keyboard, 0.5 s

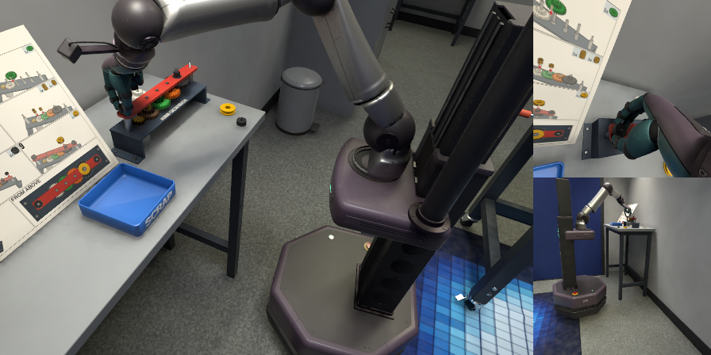R -253 419 634, 0 100 0, -60 0 80, 16, tips 16 30 124, 24 61 125, 6 63 125, -10 40 59, -21 39 54. Base. Camera 1357, 7 68 73, 99 -10 0

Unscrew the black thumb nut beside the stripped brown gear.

> d1 f1 w1 q26 x15 thumb 0 4 -1 index 0 -2 0 middle 0 -2 0 ring 0 1 -2 little 0 1 -1
